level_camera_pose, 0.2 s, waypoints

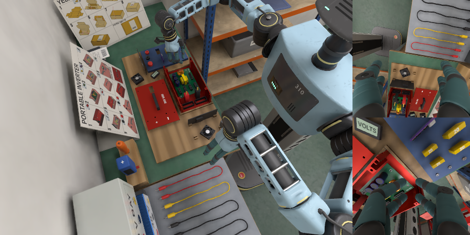R -39 808 717, 21 98 -6, 32 -1 95, 17, tips 18 -17 131, 19 16 131, -19 16 131, -19 -16 131. L 122 664 208, 0 100 0, -87 0 -50, 112, tips 19 66 131, 19 -66 131, -19 -66 131, -19 66 131. Base. Camera 896, -6 90 43, 100 6 0
R490702429521598494532499595017t500500500i500500500m500500500r500500500 L531666302500600500413500450112t500500500i500500500m500500500r500500500 B500500500

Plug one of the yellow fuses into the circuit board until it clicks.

R490702431523597498513499599017t500499500m500501500r500501500
